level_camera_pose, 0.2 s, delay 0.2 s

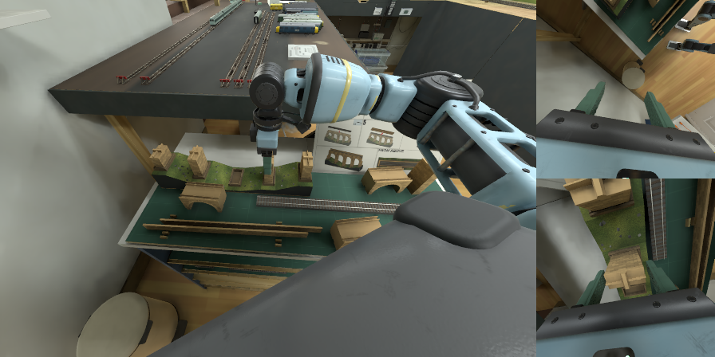R 2 365 374, 1 100 0, -8 0 -100, 70. L -443 152 232, -1 100 0, 42 1 -91, 70. Base. Head -26 50. Camera 473, 0 77 64, 100 0 0
R500591343501600500492500400070 L389538308499600500542501409070 B500500500 E500500

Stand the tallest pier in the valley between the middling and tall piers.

R501583343500600500492500400070 E501500
